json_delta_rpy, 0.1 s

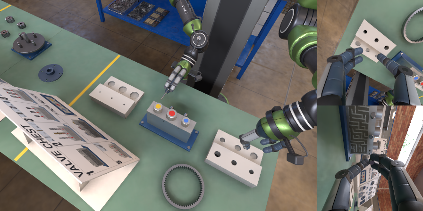R 428 -51 928, 100 2 7, -7 17 98, 2, tips 0 -10 145, 12 9 147, -12 8 147. L 527 265 1002, -1 3 -100, 51 -86 -3, 33, tips 0 25 146, 12 -24 147, -12 -24 147. Base. Camera 832 112 1490, -48 -24 -84, -50 87 4

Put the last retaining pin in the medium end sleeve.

{"right": {"position": {"x": 5.2, "y": -0.1, "z": 0.0}, "grip": 0.00}}
